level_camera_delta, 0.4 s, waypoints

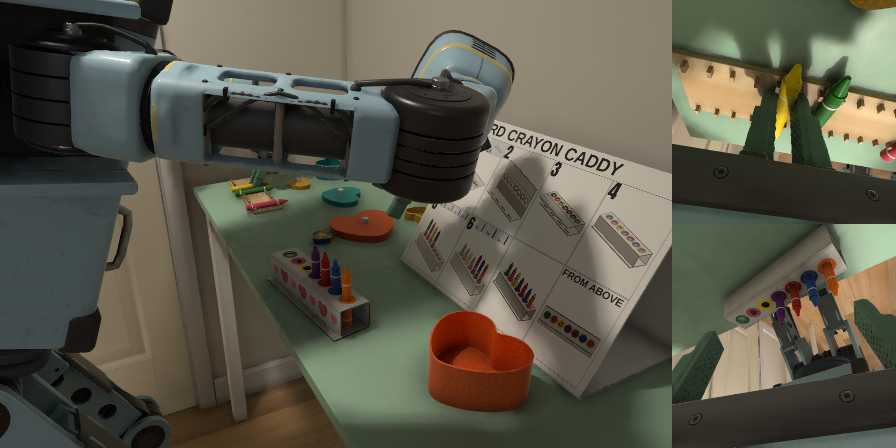R 73 307 772, -47 88 -5, 11 1 -99, 110. L -217 479 1301, -38 90 -18, 42 0 -91, 13. Base. Camera 500, -1 42 91, 100 2 0

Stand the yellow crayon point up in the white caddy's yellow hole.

R500500500 L501477498500500500496 B500500500
